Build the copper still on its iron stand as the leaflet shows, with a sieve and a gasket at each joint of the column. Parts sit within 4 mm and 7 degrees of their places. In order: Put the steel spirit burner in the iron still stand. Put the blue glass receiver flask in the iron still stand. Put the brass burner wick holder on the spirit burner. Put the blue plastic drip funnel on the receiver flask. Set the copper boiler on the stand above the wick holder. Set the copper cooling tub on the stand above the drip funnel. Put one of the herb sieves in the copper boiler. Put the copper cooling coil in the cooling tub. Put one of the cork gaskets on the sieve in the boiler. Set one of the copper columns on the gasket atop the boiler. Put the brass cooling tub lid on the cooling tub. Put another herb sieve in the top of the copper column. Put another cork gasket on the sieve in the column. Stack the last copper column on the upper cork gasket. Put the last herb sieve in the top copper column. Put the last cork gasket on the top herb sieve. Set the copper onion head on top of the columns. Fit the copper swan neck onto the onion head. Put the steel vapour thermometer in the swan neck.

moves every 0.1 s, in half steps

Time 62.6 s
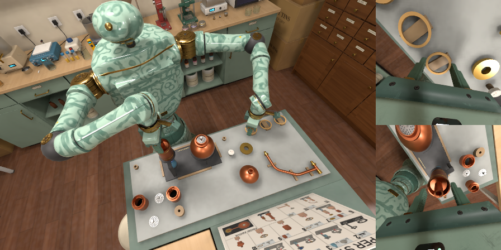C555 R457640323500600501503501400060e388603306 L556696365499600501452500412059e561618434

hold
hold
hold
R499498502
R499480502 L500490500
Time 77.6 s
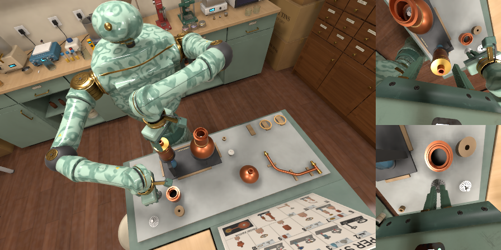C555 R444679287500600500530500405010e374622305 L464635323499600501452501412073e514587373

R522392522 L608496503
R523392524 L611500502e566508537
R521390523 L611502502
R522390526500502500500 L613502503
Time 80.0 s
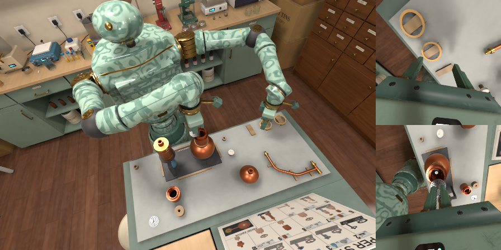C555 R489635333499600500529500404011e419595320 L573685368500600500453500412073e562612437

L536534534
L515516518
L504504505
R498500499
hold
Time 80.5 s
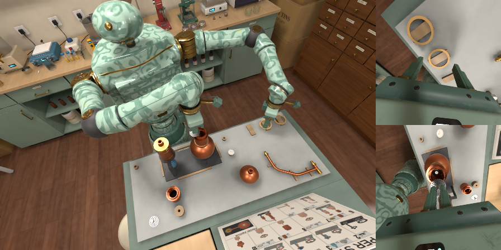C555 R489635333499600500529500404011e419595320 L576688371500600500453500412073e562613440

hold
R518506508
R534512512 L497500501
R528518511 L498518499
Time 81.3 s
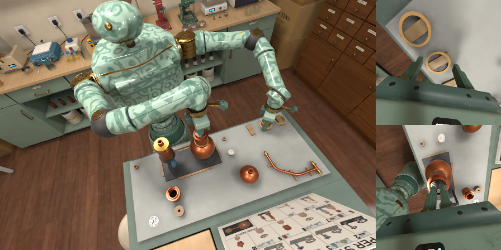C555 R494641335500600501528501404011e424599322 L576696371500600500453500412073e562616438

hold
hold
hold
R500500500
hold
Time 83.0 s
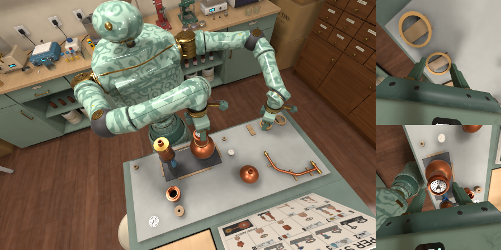C555 R494641335499600501529501404066e424599322 L576695371500600500453500412059e562616438

R495472497498500499500 L497472498
R485472482 L483450493
R470484463 L467434486
R455508441 L446426477
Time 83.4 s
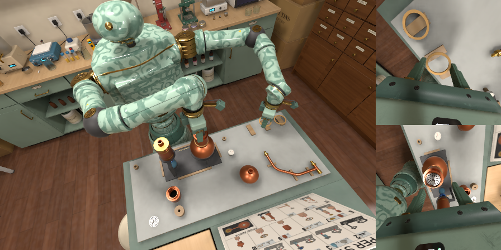C555 R490637330500600500529500404066e421596321 L572685369500600500453500412059e562613439

R446528429 L432424469
R444538423 L424424467
R446538424 L424426467
R447540427 L424426467
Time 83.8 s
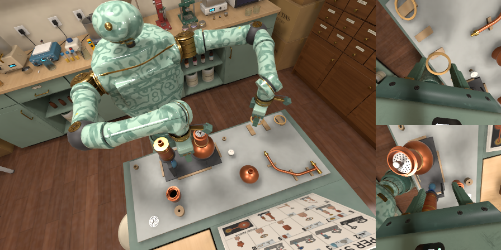C555 R479644314500600500529500404066e409600313 L557669362501600500453500412059e561608435

R446544429e446530474 L424426467
R448550430e448538478 L424426467
R452556434 L426426468
R456564439 L423424469
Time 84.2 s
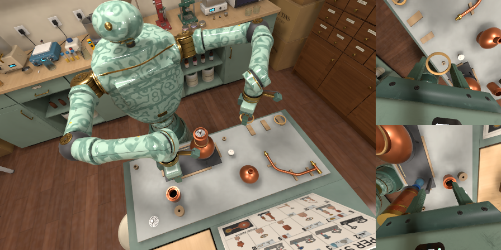C555 R469656299500600500529500404066e398607308 L541654355501600500453501412059e560601427

R459570445 L425426470
R464576450 L426426468
R469576457 L424426467
R476564469 L423430466499500502500
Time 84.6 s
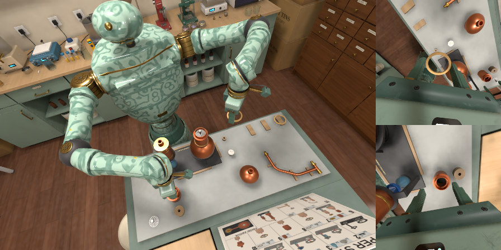C555 R462671289500600501529501404066e392615306 L526638348501600500453501412059e555592416

R485548478 L419438464
R492526489 L413456463
L406476459
L406502459
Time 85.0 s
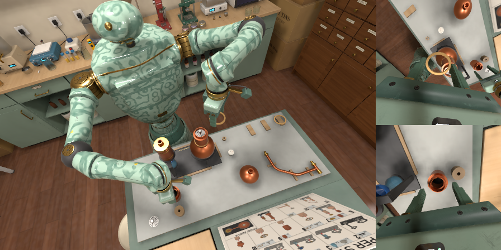C555 R461676287500600500528500404066e390619306 L508631339500600500453500412059e547586403

L411522462
L428534469
L451534477
L476520489
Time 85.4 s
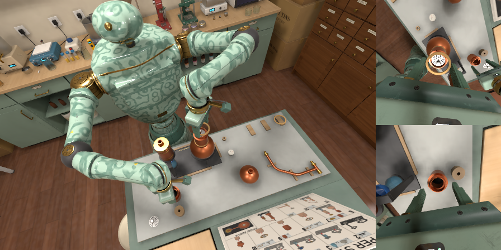C555 R461676287500600500528500404066e390619306 L494637333500600501453501412059e539588391

L492506498
hold
hold
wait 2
L501500503
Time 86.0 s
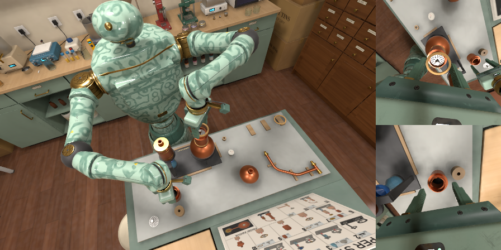C555 R461676287500600500528500404066e390619306 L494637333500600500453500412059e539589390

hold
L502500501
hold
hold
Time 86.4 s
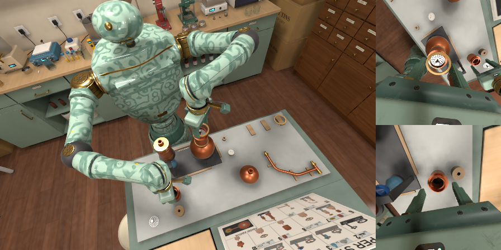C555 R461676287500600500528500404066e390619306 L494637333500600500453500412059e539589390

L499502502
L494516506501500498500
R499502502500498500500 L491530509502500497500
R501518503 L493530505
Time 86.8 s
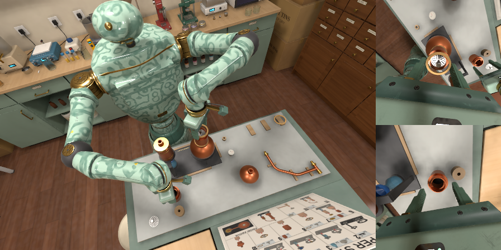C555 R461677287500600500529500404066e390619306 L493642334502600501453502412059e539590390

R500534504500496500500 L496522503
R500536504 L499520502
R499528502 L499522502
R498516499 L500514500
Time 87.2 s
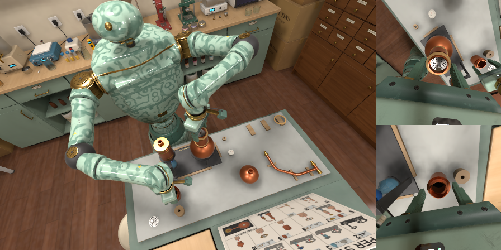C555 R461684288500600500531500405066e391623307 L493646334502600501453502412059e540593389

hold
R499500502
hold
R499498502500500500468 L499500502500500500514
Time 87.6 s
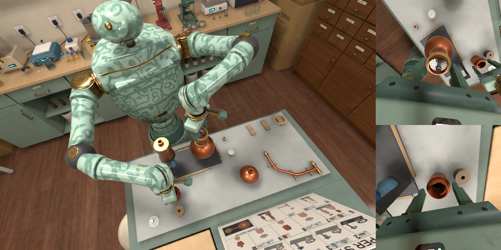C555 R461684288500600500531500405066e391623307 L493646334502600501453502412059e540593389

hold
hold
hold
L499492502
R500488500 L499466502
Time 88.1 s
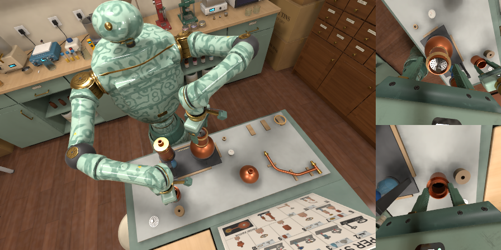C555 R461684288500600500531500405047e391623307 L493646334501600501453502412073e540593389

R501472503 L503442504500498500500
R510448508 L520444513500490500500
R521428516 L541462525500480500500
R537418528e530462503 L563490535500470500500
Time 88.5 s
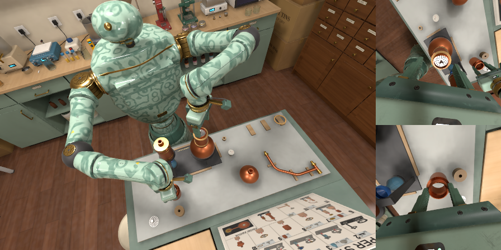C555 R463675289500600500531500405047e392618306 L497636337502600501459502409073e541587393

R549416536500502500500 L573510541499464502500
R553416541 L577522543500460500500
R550414542 L574526544498460499500
R545416546 L572532543500460500500
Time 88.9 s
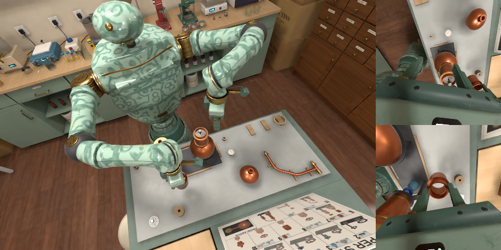C555 R473658297500600500530500405047e401609309 L513640345501600501485501401073e551591406

R543418551 L572536540500460500500
R537420557 L570538539500462500500
R530420565 L568542538500462500500
R522424572498502499500 L565546539500462500500
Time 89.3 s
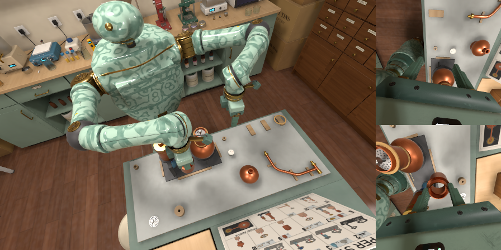C555 R480641308500600500530500405047e409598313 L527648353500600500514500401073e557598419

R514428578 L564550538500462500500
R505434581 L551542531499468497500
R504438580 L540532522499476497500
R500448566e512474516 L521516512500486500500
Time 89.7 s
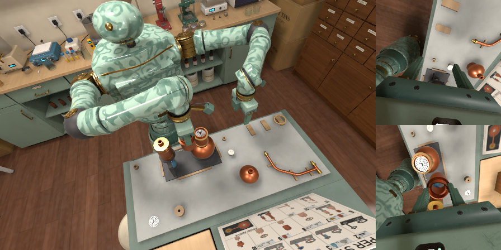C555 R482628325500600499529499404047e412589317 L539657359501600500536500407073e560604429

R499462552e509482512 L507506504
R498478529e510490508 L500500500
hold
R499498502
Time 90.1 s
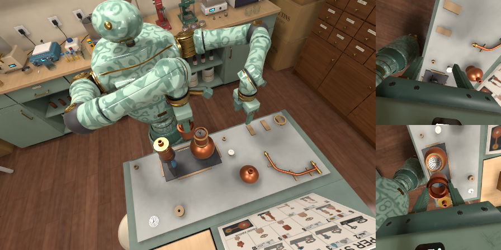C555 R482622332500600499529499404047e413587319 L540658360500600500539500408073e560604429

hold
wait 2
L497498501
L497496501
hold
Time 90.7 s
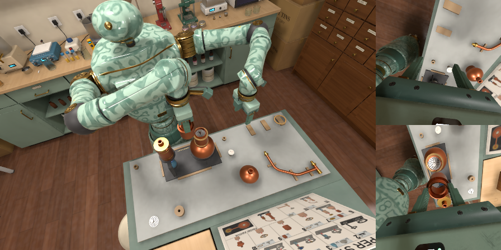C555 R482623331500600499529500404047e413587319 L540658360500600500538500408073e560604429

hold
hold
R526500510
R552504517
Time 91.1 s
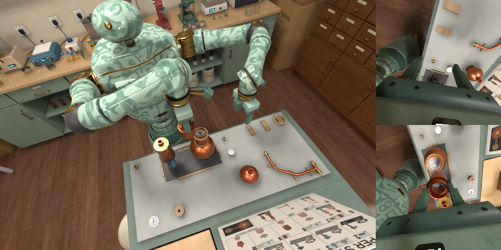C555 R484623332500600500529500404047e415587320 L539657360501600500538500408073e560604429

R559514521501500498500
R549522518
R526524510
R508522502
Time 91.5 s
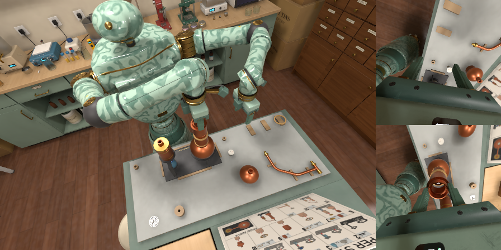C555 R494627335500600500529500404047e423589325 L540658360500600500538500408073e560604429

R500522500
R499524502
R499516502 L499500502
hold
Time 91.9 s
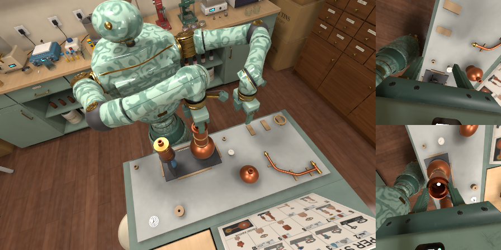C555 R494631335501600500529500404047e423592324 L540658360500600500538500408073e560604429

hold
hold
R500498500
hold
hold
hold
R499498502500500500500
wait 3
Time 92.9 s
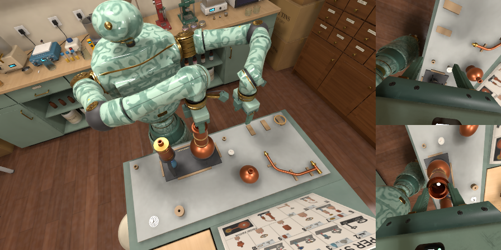C555 R494631335500600500529500404047e424592324 L540658360500600500538500408073e560604429

R499498502500500500513
hold
hold
R498500499
R498496499 L503502502500498500500
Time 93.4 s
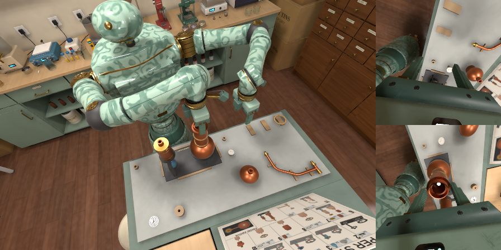C555 R494631335500600500529500404060e424592324 L540658360500600500538500408073e560604429

R497482501498500499500 L519510506500490500500
R497466498 L539520512500482500500
R485458482 L557530520500472500500
R469460462 L570536523500466500500
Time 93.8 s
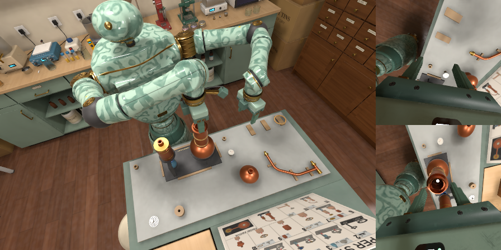C555 R493626334501600500529499404060e422588324 L547662362500600501549500413073e561606433

R450482438 L572540522500464500500
R437506424 L575540521498464499500
R436530421 L575540521498464499500
R439544425 L576538524500462500500
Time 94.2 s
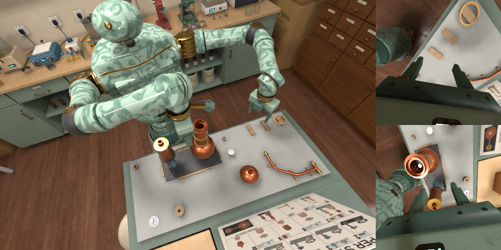C555 R482626319501600500529499404060e410588317 L562670367500600500570500429073e562610439

R443556429e445540463 L576538524500464500500
R447564431e448548466 L574540523499464497500
R447568434 L574540523499464497500
R448570437 L574540523498464499500
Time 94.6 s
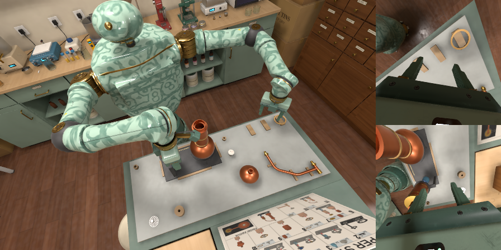C555 R471639304501600500529499404060e398597310 L578679372500600500587500450073e562614442

R450570438501500503500 L574538523500464500500
R450570438 L571538521500466500500
R450568438 L558530516498472499500
R448570437 L543522513498478499500
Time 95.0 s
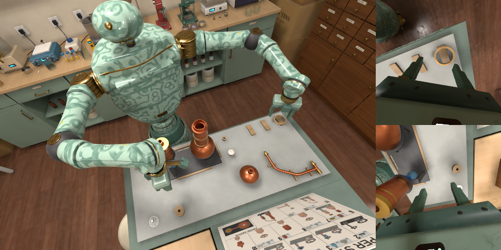C555 R461654291500600500529500404060e389605306 L593687376499600500596501472073e562617440

R450570438 L521510507
R449572435
R451570436 L500498500501500498500
R450568438
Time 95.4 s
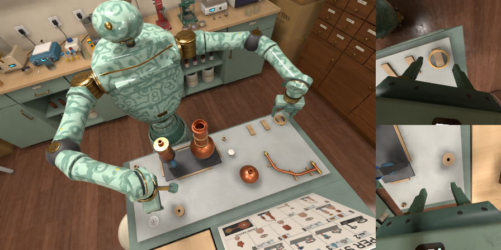C555 R450669277500600501529501404060e383613305 L596688377500600500597500477073e562618439

R450568438497500501500
R451566441
R459556450
R472538464
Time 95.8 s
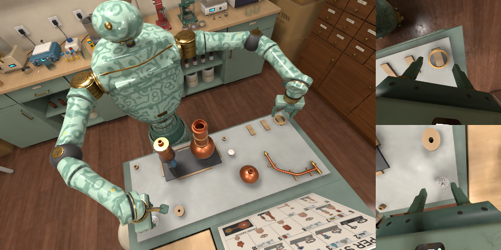C555 R441683265500600500529500404060e381620305 L596688377500600500597500477073e562618439

R486520481
R494506494
hold
hold
